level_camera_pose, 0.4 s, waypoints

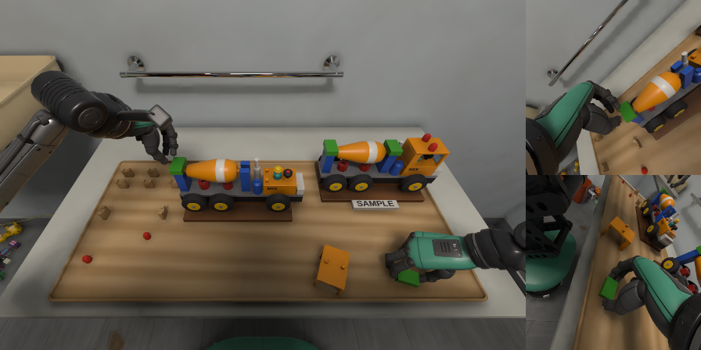R 314 528 161, 0 100 -1, -96 1 29, 40, tips 15 19 125, 24 74 126, 6 74 126, -10 40 66, -22 39 59. L -211 363 361, 0 100 0, -15 0 -99, 12, tips 15 -34 124, 24 -61 126, 6 -61 125, -10 -41 61, -22 -41 55. Base. Head 0 43. Camera 1293, 0 77 64, 100 0 0
R579632290500600499404501529040t500500500i500500500m500500500r500500500l500500500 L447591340500600500485500401012t500500500i500500500m500500500r500500500l500500500 B500500500 E500500

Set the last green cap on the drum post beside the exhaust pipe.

R579632290501600499404501529022t503530491i498486496m499487495r500500497l501500498 L434589332499600500438499422058t500524501i500478500m500478500r500502505l500500503
